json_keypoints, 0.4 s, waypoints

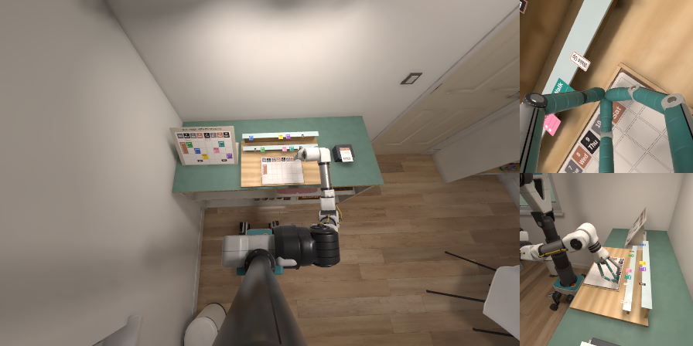R 616 -296 83, 46 1 -89, -89 0 -46, 1, tips 0 -8 200, 6 3 199, -5 3 198. Base. Camera 33 -10 1194, 38 -1 -93, -2 -100 0
{"arm": {"points": [561.0, -297.4, 189.9, 625.2, -296.1, 88.0, 607.0, -296.2, 78.6], "thumb": [0.0, -8.2, 200.3], "index": [5.5, 2.8, 198.5], "middle": [-4.8, 2.9, 198.4]}, "base": [0.0, 0.0, 0.000]}

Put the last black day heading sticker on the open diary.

{"arm": {"points": [567.7, -301.3, 177.4, 618.3, -300.3, 68.1, 599.5, -300.4, 61.2], "thumb": [0.0, -9.8, 199.2], "index": [2.4, 1.1, 197.6], "middle": [-2.6, 1.4, 197.4]}}
